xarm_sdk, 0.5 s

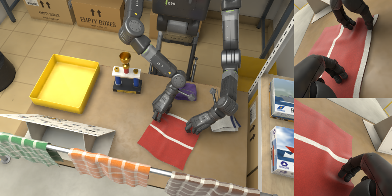R 539 20 17, 2 -1 -100, 84 -54 2, 47, tips 15 14 124, 24 77 125, 6 76 126, -10 40 66, -21 39 60. L 570 190 17, 1 -1 -100, -45 89 -1, 49, tips 15 -13 124, 24 -77 125, 6 -78 125, -10 -41 66, -21 -39 59. Base. Camera 1178 70 1173, -53 -11 -84, -22 98 1
right.set_servo_cartesian([538.8, 20.0, 17.2, 178.8, -0.1, 57.0])
right.set_gripper_position(421)
right.move_thumb(14.9, 14.0, 124.4)
right.move_index(23.5, 76.7, 125.2)
right.move_middle(6.1, 76.3, 125.6)
right.move_ring(-9.8, 39.9, 66.0)
right.move_little(-20.8, 39.1, 59.6)
left.set_servo_cartesian([570.5, 190.0, 16.6, -179.5, 0.1, -153.1])
left.set_gripper_position(435)
left.move_thumb(14.7, -13.4, 124.3)
left.move_index(23.6, -77.4, 125.3)
left.move_middle(6.5, -77.6, 125.4)
left.move_ring(-9.7, -40.6, 65.7)
left.move_little(-21.3, -39.2, 59.5)
base.move(0.0, 0.0, 0.0)

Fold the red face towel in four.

right.set_servo_cartesian([543.6, 16.1, 15.2, 178.7, 0.0, 56.9])
right.set_gripper_position(277)
right.move_thumb(14.9, 20.4, 124.5)
right.move_index(23.5, 68.1, 125.2)
right.move_middle(6.1, 65.1, 125.6)
right.move_ring(-9.9, 39.9, 66.1)
right.move_little(-20.5, 39.1, 59.6)
left.set_servo_cartesian([572.2, 185.1, 12.4, -179.8, -0.1, -153.1])
left.set_gripper_position(293)
left.move_thumb(14.7, -21.3, 124.4)
left.move_index(23.7, -68.6, 125.4)
left.move_middle(6.5, -68.4, 125.2)
left.move_ring(-9.8, -40.6, 65.3)
left.move_little(-20.8, -39.1, 58.8)
base.move(-0.1, -0.2, 0.0)
